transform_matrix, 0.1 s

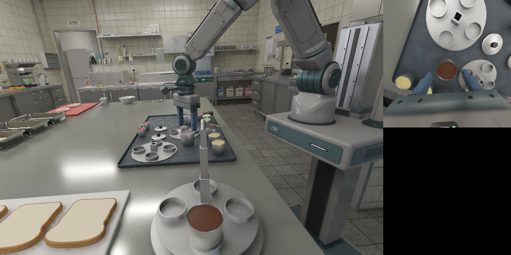R 533 -137 939, 1 0 -100, 32 -95 0, 74. Camera 728 522 1170, -29 -90 -33, -95 32 -5
matrix: 0.947 0.321 0.010 0.533 0.321 -0.947 0.000 -0.137 0.010 0.004 -1.000 0.939; gripper: 0.074

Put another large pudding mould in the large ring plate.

matrix: 0.944 0.329 -0.003 0.533 0.329 -0.944 0.002 -0.136 -0.002 -0.003 -1.000 0.922
